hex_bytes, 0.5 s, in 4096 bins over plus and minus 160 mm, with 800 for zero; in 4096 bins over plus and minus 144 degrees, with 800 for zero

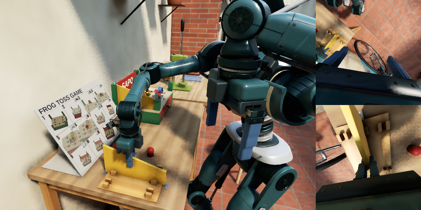R -94 485 576, 0 100 -1, 28 1 96, 9. L 137 209 333, 0 100 -1, 24 0 -97, 110. Base. Camera 563, 0 40 91, 100 -1 0

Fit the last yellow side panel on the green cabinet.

880A3A4C3800800800FFF800800800800800800000800800800
